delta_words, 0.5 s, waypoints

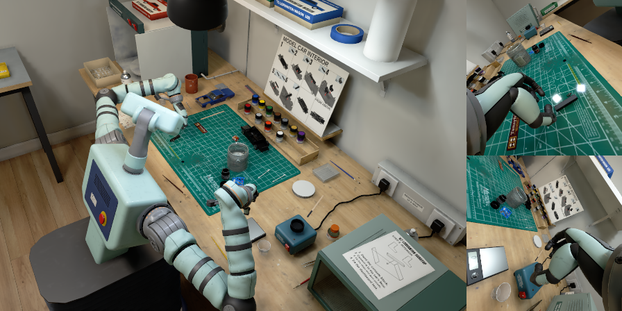R 87 904 802, 26 96 10, 37 -20 91, 20, tips 14 17 91, 14 62 91, 5 36 62. L -216 1057 1394, -18 96 -21, -77 0 64, 11, tips 14 -23 90, 15 -57 91, 5 -37 62. Base. Camera 1889, 2 66 75, 100 -3 0

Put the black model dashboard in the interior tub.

R right 0 open 1t500500500i500500501m500500500 L left 6 down 10 tipnear 2 cw 1 tipleft 1 open 1t500500500i500500500m500500501 B500500500
